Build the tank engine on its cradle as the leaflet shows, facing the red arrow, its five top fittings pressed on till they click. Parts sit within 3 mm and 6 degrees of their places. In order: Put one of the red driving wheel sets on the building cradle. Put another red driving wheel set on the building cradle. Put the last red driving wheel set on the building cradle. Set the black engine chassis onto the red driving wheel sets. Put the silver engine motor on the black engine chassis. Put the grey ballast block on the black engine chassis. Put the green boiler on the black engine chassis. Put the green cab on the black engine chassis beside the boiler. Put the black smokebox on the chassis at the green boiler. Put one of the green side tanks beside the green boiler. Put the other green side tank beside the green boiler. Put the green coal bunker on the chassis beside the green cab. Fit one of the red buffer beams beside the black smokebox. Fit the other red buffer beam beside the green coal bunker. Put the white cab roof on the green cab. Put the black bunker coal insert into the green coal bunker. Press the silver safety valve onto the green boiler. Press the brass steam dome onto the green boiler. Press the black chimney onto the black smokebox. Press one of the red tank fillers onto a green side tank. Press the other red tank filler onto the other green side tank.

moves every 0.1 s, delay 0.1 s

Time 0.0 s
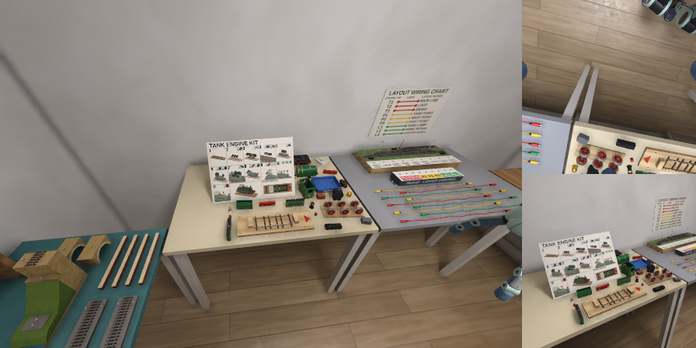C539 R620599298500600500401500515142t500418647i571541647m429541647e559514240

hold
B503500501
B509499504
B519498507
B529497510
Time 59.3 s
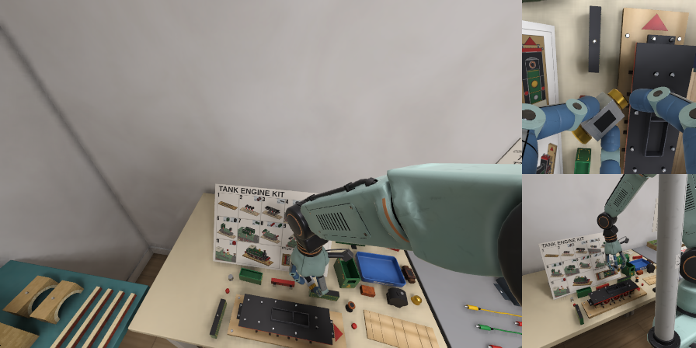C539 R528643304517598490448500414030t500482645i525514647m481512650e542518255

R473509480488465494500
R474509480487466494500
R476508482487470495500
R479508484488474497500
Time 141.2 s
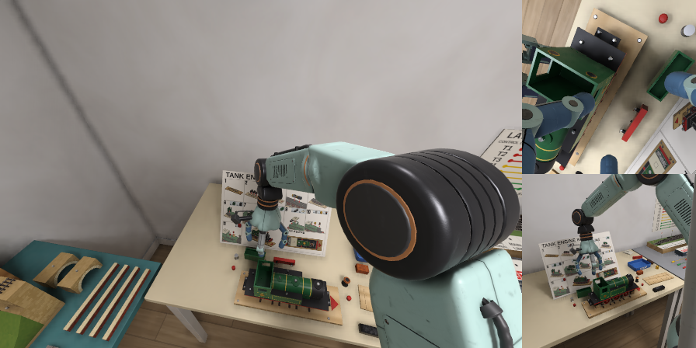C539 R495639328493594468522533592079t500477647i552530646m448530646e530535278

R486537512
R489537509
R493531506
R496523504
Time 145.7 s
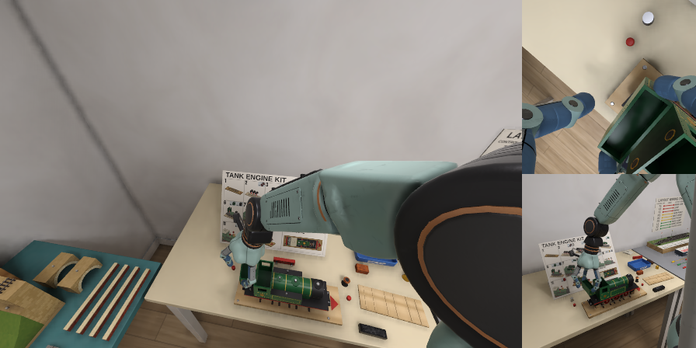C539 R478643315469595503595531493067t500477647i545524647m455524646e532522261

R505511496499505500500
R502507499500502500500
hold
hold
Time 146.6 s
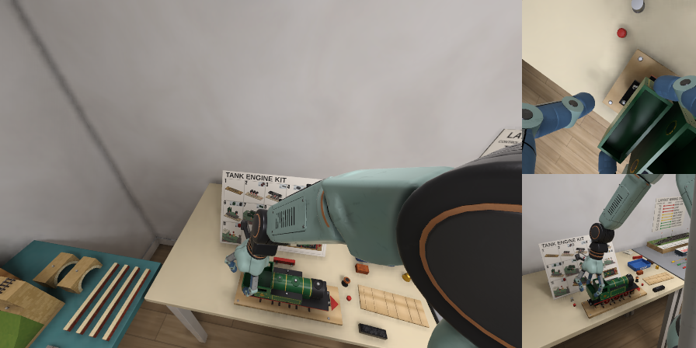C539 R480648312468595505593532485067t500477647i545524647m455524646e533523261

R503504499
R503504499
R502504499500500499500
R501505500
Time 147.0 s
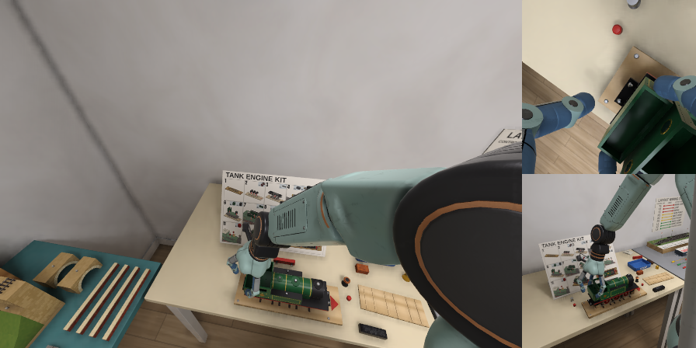C539 R482649312468595505594532485067t500477647i545524647m455524646e533523262

R500505500
R500504500
R500503500
R500503500
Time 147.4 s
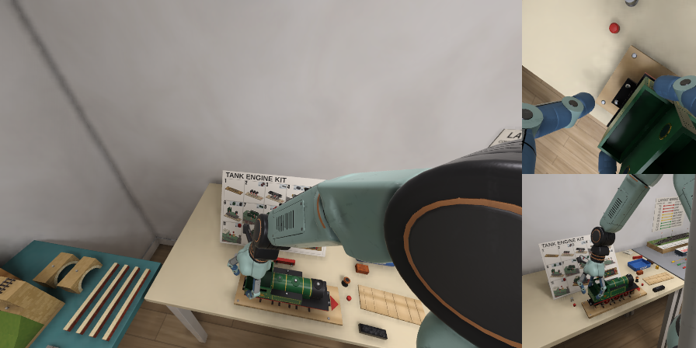C539 R482651312469595505594531485067t500477647i545524647m455524646e532524263

R500502500
hold
hold
Ri509505500m491505500
hold
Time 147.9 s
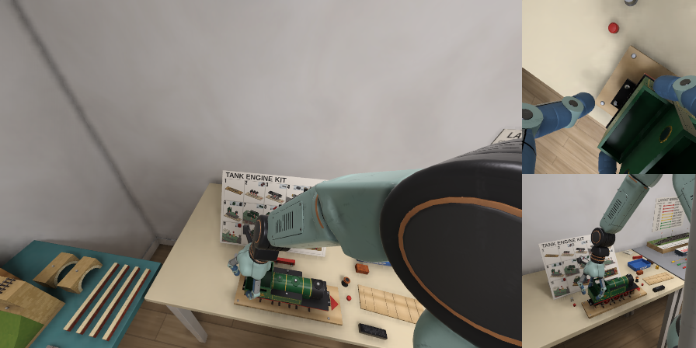C539 R482652312469595505594531485069t500477647i546525647m454525646e532524264

hold
Ri504503500m496503500
Ri500501500m500501500
Rm501501500
Rm502500500
Ri499500500
hold
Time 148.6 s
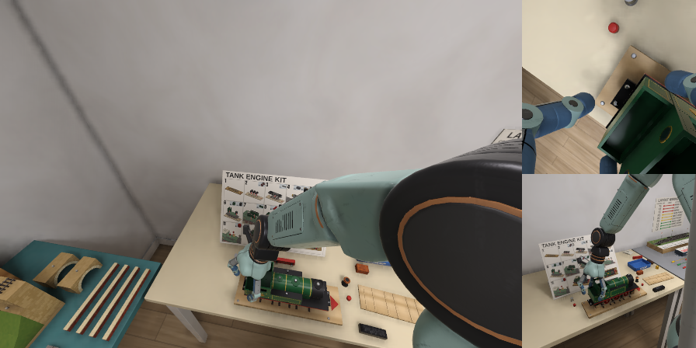C539 R482652312469595505594531485079t500477647i553530647m448530646e532524264

hold
R500492500
R501483500500499500500
R502472500500498500500
R503465501500496499500
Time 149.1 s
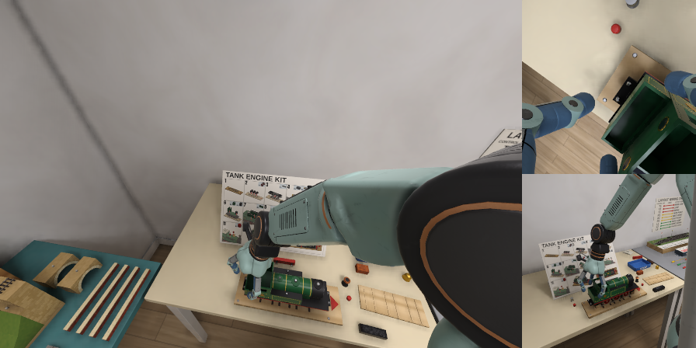C539 R482647312469595504594531486079t500477647i552530647m448530646e533522261

R505466504500492498500
R509472506499487498500
R515481509499479497500
R520490512499472496500
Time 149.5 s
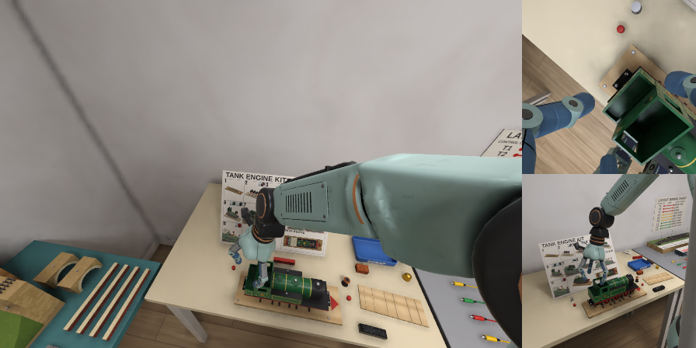C539 R485633314471596500596529502079t500477647i552530647m448530646e537518255

R522499514498468497500
R523504514497466498500
R525508514496465499500
R525510514496465501500
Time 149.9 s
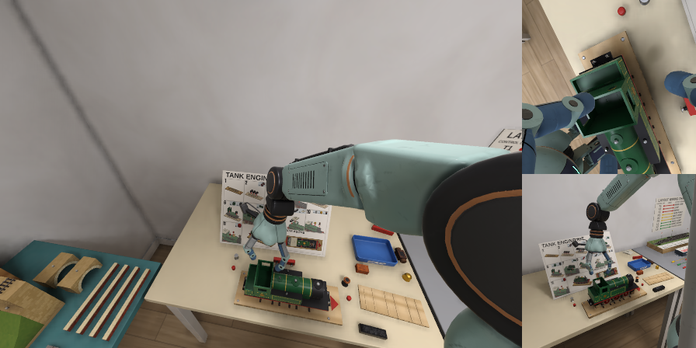C539 R497633320480596482581527552079t500477647i552530647m448530646e537523264

R524511514495465503500
R523514514495466503500
R521522513495469504500
R518530511495474504500
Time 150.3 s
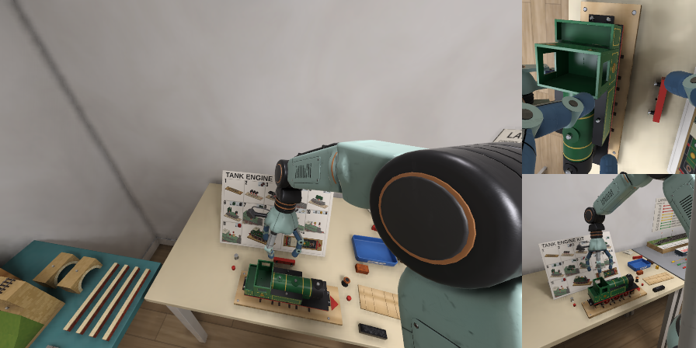C539 R506639325487594468549534580079t500477647i552530647m448530646e537530274

R515538509496480504500
R511542507497485504500
R508539505498489503500
R506532504498491502500
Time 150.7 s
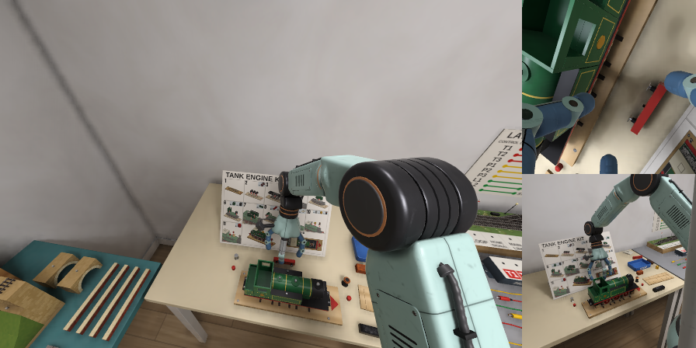C539 R513657329492591458521542588079t500477647i552530647m448530646e536545289

R505523502499494501500
R503516501500496501500
R501508500
hold
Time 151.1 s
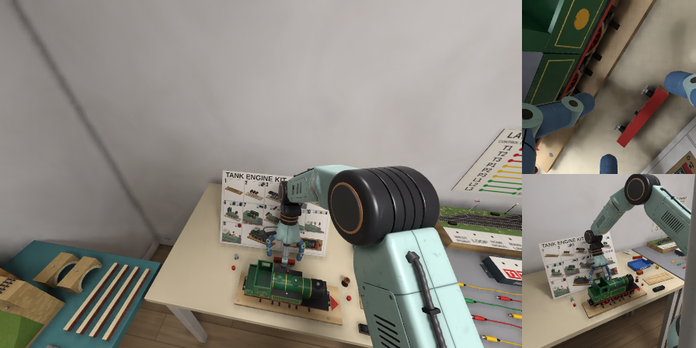C539 R514665329493590457514544589079t500477647i552530647m448530646e535550293

hold
hold
R501504501
R502509501
R502512501
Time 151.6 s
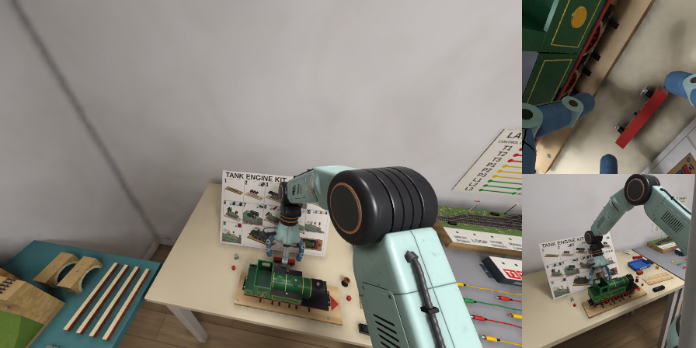C539 R515666329493590457514544589079t500477647i552530647m448530646e535551294

R501512501
R500510500
R500506500
R500503500
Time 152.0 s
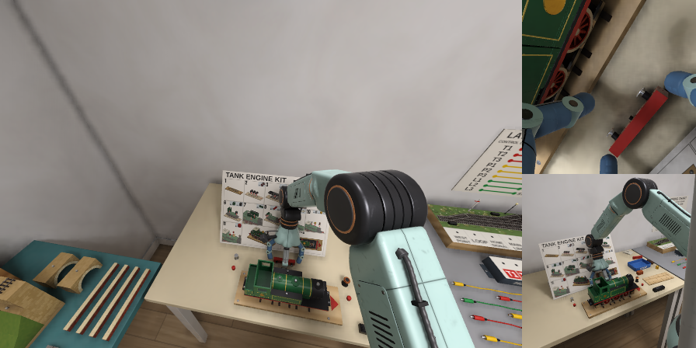C539 R515671330493590457514544589079t500477647i552530647m448530646e535554295

hold
hold
hold
Ri491495500m509495500
hold
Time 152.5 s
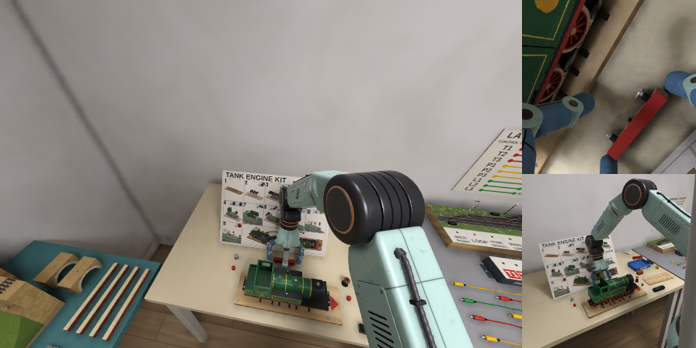C539 R515671330493590457514544589077t500477647i551529647m450529646e535554295

Ri491495500m509495500
Ri491496500m508496500
Rm509497500
hold
